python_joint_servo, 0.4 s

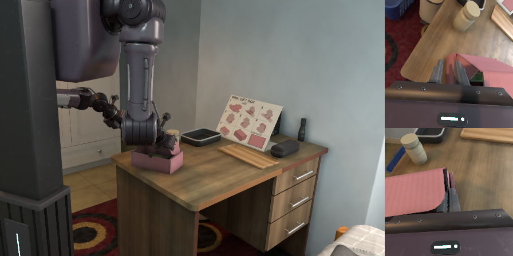R joints -8 3 -29 85 30 -25 11, 521 -119 112, 79 -8 -61, -13 -99 -4, 2. L joints 7 20 -25 84 -24 -34 54, 567 107 139, 59 -34 -73, -12 -93 34, 24. Torso joints 879. Base. Camera -709 -655 610, 90 32 -29, 35 -94 4
right.servo_j([-0.144, 0.060, -0.502, 1.479, 0.532, -0.432, 0.190])
right.gripper.move(0.002)
left.servo_j([0.130, 0.356, -0.432, 1.468, -0.417, -0.588, 0.950])
left.gripper.move(0.024)
torso.move(0.879)
base.move(0.000, 0.000, 0.000)

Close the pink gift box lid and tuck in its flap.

right.servo_j([-0.143, 0.060, -0.500, 1.479, 0.528, -0.439, 0.190])
right.gripper.move(0.000)
left.servo_j([0.387, 0.223, -0.351, 1.096, -0.781, -0.470, 1.058])
left.gripper.move(0.062)
